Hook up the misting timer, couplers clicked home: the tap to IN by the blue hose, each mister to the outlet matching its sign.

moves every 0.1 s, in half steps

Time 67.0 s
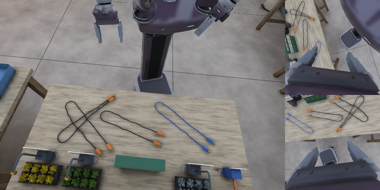C563 R468640388509590458400510499094e500534435 L573624395459591496552526581094e598531454

R502498501 L502500501
B501497499
B502491496
R498500499 L498498499 B505482491
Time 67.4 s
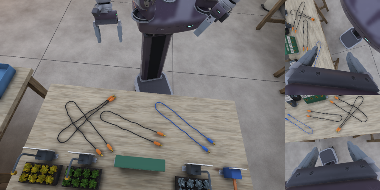C563 R466640388509590458400509500094e498534435 L572624394459591496552527581094e597531453

B508472487
B510463483
B511455479
B513449475
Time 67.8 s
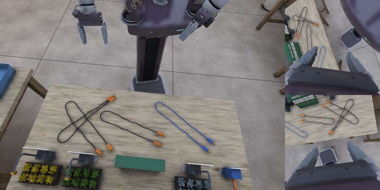C563 R446640384506590457401509505094e483534430 L552624384459591499557527578094e583531443

B514443473
B515438471
B516434469
B517433468
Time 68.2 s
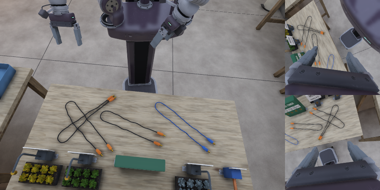C563 R415640381503590457401509514094e457534424 L520624372459591502563527573094e557531429

B517432468
B517433468
B516434469
B515438471
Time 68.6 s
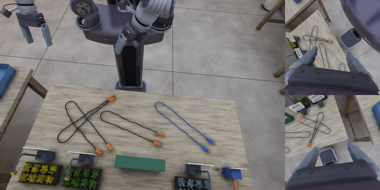C563 R380640381499590457403510523094e427534419 L484624362460591506570526567094e527531415

B514443473
B513449476
B512455479
B510463483
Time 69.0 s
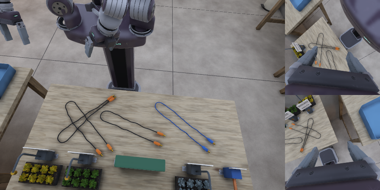C563 R355640383496590457405510530094e403534418 L458624357460591509574526562094e503531406

B508472486
B505481491
B502490495
hold
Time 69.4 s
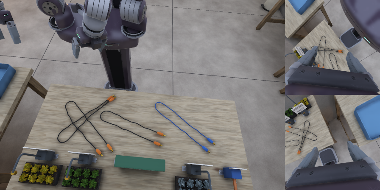C563 R347640384495590457406510532094e394534418 L449624355461591510576526560094e493531403

hold
hold
hold
hold
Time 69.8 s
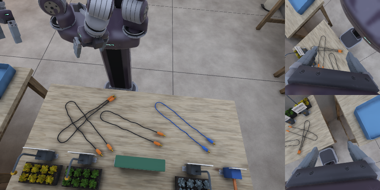C563 R348640384495590457406510532094e393534418 L450624356460591510576527560094e493531403

R508506495502486500500 L516516497496506494500
R524512492504468500500 L540534493491510487500
R539518489506450498500 L563552488486516477500
R549524485508438497500 L581566483480522471500
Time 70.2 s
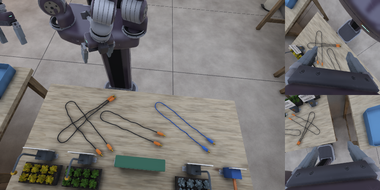C563 R353643382507592461401510506094e390535417 L459632354472596506584521550094e492531401

R553528483510428497500 L593578480476526467500
R557532482510418499500 L601584478474528466500e494514468
R557532484508416499500 L603584475474528466500
R557532486508416499500 L603584475476530469500
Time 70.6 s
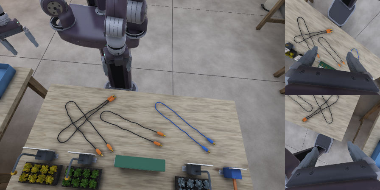C563 R365650379527594478415512449094e384537411 L480650349495600492595508529094e491534393

R555530486506418502500 L601582476476530475500
R553530485502418502500 L597582478479528481500
R553530485500418502500 L593580478479528489500
R553532487498418502500 L593578480482530493500
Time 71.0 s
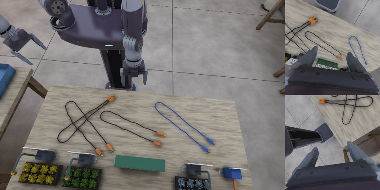C563 R376657375532595499460513409094e381541401 L500668344501598478600500508094e496544381

R551532487496418504500 L587572484482528497500
R549530485492418505500 L575564485484524499500
R549530481490416505500 L559550486486518499500e551552479
R547532479488418503500 L543536487488512499500
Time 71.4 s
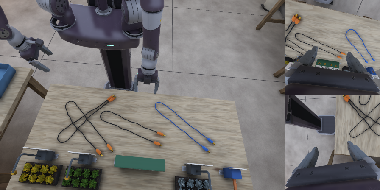C563 R387664372525596513521508403094e384545390 L514682341497595468600501491094e508559377

R547532479484418503500 L528518492492506499500
R547532479482418503460
R547532481480418503460 L502498502
R545532479480420501460
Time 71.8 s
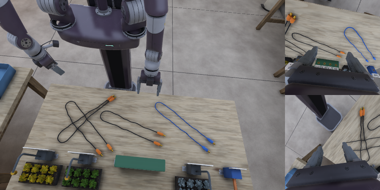C563 R397672367514598513574498433054e392549382 L516683340496594466599500489094e511561376

R547530477478420501470
R548530475476420502500
R548530473476418500500
R548530475476418498500
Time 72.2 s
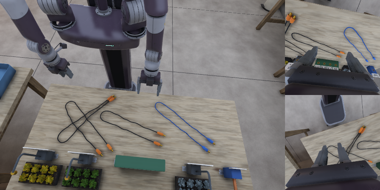C563 R407679362508600505599492488034e401554379 L516683340497594466599500490094e511562376

R548530475476418498500
R550528475476420498500
R550528475478420495500
R550528475480418495500
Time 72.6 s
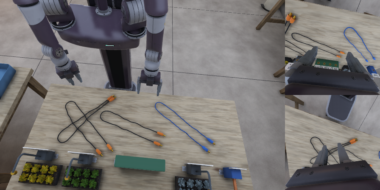C563 R418686357511599495587493548034e407562383 L516683340497594466599500490094e511562376

R550528475482418495500
R552528475484418493500
R553528477486416493500e515540483
R553528479488416493500e520530461
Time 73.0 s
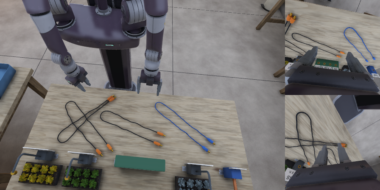C563 R429693352519598494542498591034e410572384 L516683341497594466599500490094e511562376

R553530477490418493500
R551530479493418490500e518542465
R551528481497416490500
R549530481499418490500
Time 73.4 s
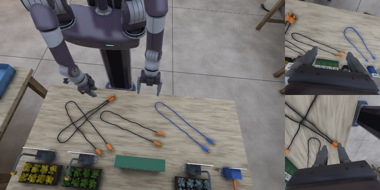C563 R441700348525597506481499598034e415581375 L516683340497594466599500490094e511562376

R545526483499424492500
R537522488502434494500
R527516490502448494500
R520512493502464496500
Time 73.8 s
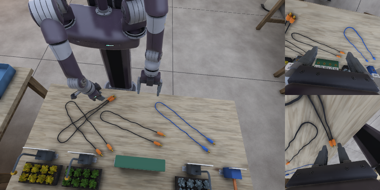C563 R448705345524595519440500580034e420590369 L516683340497594466599500490094e511562376

R510506495500480498500
hold
hold
R498498502
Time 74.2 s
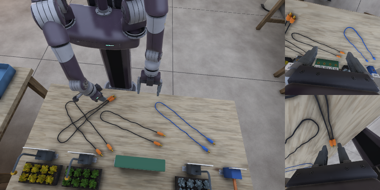C563 R449705345523595520435500576034e422592368 L516683340497594466599500490094e511562376

hold
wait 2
R498496504 L498496504
hold
hold
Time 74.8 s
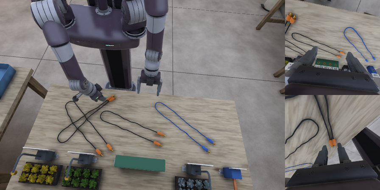C563 R449705345523595520435500576034e422592368 L516683340497594466599500490094e511561376

L498498502
hold
R502506500
R508522495498500502500
R513540491496500504500
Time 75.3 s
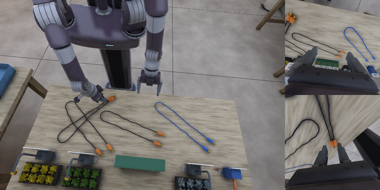C563 R451709344522596520435500576034e423594367 L516683340497594466599500490094e511561376

R517552487494500504500
R517554487494500504500
R515546489494500504500
R510530493
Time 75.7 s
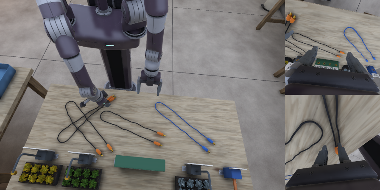C563 R454719341519597517435499576034e427603364 L516683340497594466599500490094e511561376

R504514500
R500502500498500500500
hold
hold
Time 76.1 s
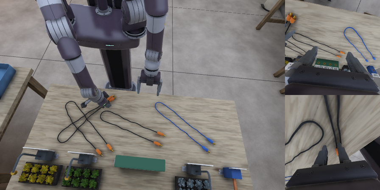C563 R455720341519597516435500576034e428605364 L516683340497594466599500490094e511561376

R498508502498500500500
R498518502498500502500
R498522504498500502500
R498520504
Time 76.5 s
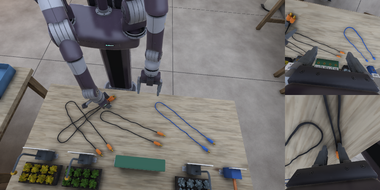C563 R455724341517597515435500576034e428608364 L516683340497594466599500490094e511561376

R498512502498500500500
R498502504
R493498510
R485498519
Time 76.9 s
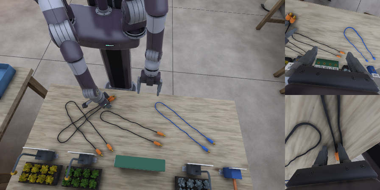C563 R454725342517597514435500576034e428609364 L516683340496594466599500490094e511561376

R481500523
R481500521
R489498513
hold
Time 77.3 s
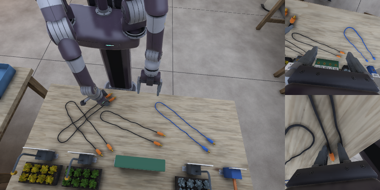C563 R451725345517597514435501576034e427607366 L516683340497594466599500490094e511561376

hold
hold
hold
hold
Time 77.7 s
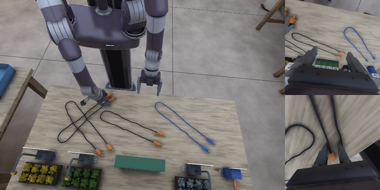C563 R451725345517597514435500576034e427607366 L516683340497594466599500490094e511561376

R512498501502500498500
R524496500506498494500
R529496508511498487500
R527496516513500483500
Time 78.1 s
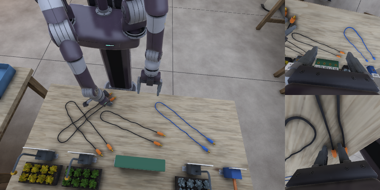C563 R456725346523595520434500575034e428609365 L516683340497594466599500490094e511561376

R523498521513500485500
R517498519509500487500
R509498511505500492500
R500500506
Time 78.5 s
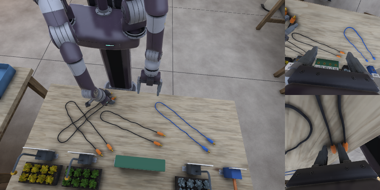C563 R459725349530592526434500575034e427611365 L516683340497594466599500490094e511561376

hold
hold
R498500502500500500466
hold
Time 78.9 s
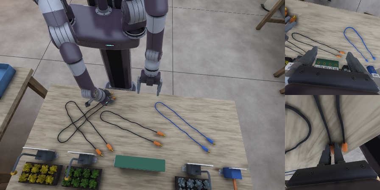C563 R459725349530592526434500575014e427612365 L516683340497594466599500490094e511561376

hold
hold
hold
hold
R500486502500512500500
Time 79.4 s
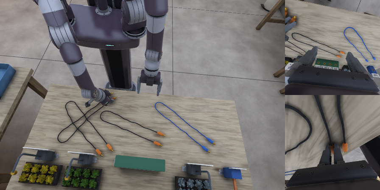C563 R459725349530592526435500576014e427612365 L516683340497594466599500490094e511561376

R500470500500526500500
R496456494500538498500
R487450485500548498500
R474452468500558500500
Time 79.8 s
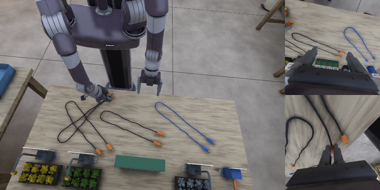C563 R458716346537592515462501592014e424603368 L516683340496594466599500490094e511561376

R461458452500564500500
R452466441500568500500
R446474433500568500500
R444478431500568500500
